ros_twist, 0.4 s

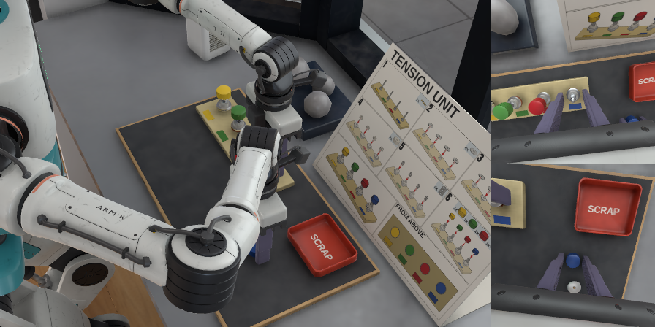R 434 -215 26, 0 0 -100, 10 -100 0, 42. L 520 -56 56, 0 0 -100, 14 -99 0, 42. Base. Camera 164 -927 1066, 22 64 -73, 95 -32 1

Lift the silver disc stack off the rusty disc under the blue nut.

right_twist: {linear: {x: 0.000, y: 0.000, z: 0.000}, angular: {x: 0.00, y: 0.00, z: 0.00}}
right_gripper: {position: 0.042}
left_twist: {linear: {x: 0.001, y: 0.000, z: -0.012}, angular: {x: -0.01, y: 0.00, z: 0.00}}
left_gripper: {position: 0.042}
cmd_vel: {linear: {x: 0.000, y: 0.000}, angular: {z: 0.000}}
